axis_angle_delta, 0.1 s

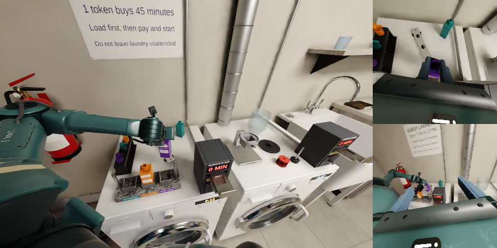R 250 -241 537, 59 80 -7, 81 -59 6, 110. L 460 312 230, 64 30 -70, 43 -90 0, 23. Base. Head 25 34. Camera 109 37 592, 75 35 -56, 42 -91 0

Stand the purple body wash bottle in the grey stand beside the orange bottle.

right position: 0.0 0.0 0.0
left position: -4.5 -1.6 -2.0; rotation: 0.00 0.00 1.00 12.5; gripper: 1.2
head: -0.1 0.0
